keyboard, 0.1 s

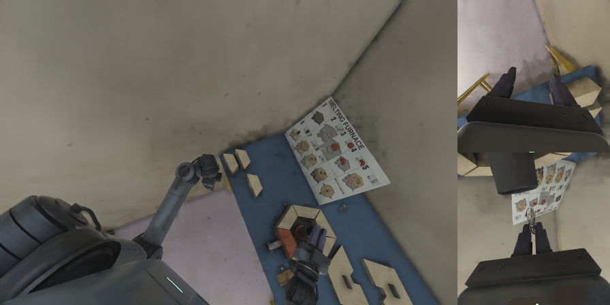R 322 673 3, 54 14 83, -84 0 54, 13. L -75 806 219, 0 100 0, 27 0 96, 70. Base. Camera 878, 0 91 41, 100 0 0

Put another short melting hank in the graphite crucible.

R> a1 f8 s1 x7
